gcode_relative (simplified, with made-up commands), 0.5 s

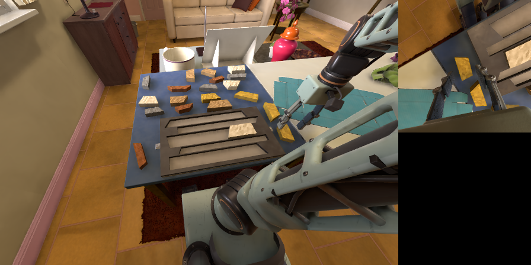R 245 -279 867, 0 0 -100, 21 98 0, 63. Base. Camera -8 122 1252, 58 -10 -81, -18 -98 0

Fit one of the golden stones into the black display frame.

G91 G1 X0.0 Y-0.1 Z-15.0 A0.0 B0.0 C-0.4 S52.9
